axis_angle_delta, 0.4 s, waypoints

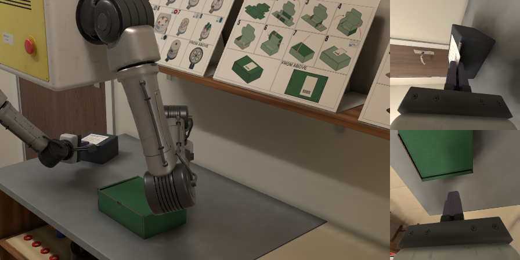R 272 -129 163, 1 0 -100, 100 -2 1, 0. L 343 445 78, 90 39 -17, -15 -7 -99, 2. Base. Camera -735 -1294 855, 64 69 -34, 74 -68 1

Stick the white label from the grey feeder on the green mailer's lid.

left position: -0.2 -0.1 0.4; rotation: 0.84 0.54 0.04 0.2; gripper: 0.0
base: 0.0 0.0 0.0
